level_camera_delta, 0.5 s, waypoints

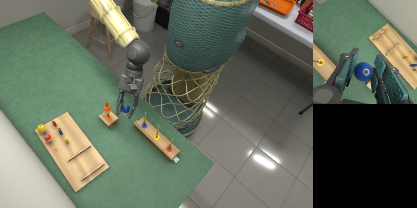R -29 715 443, -14 85 -51, -97 -2 24, 34. Base. Camera 1735, 11 82 56, 99 -13 0

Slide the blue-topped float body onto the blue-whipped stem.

R579494526500501500495 B500500500
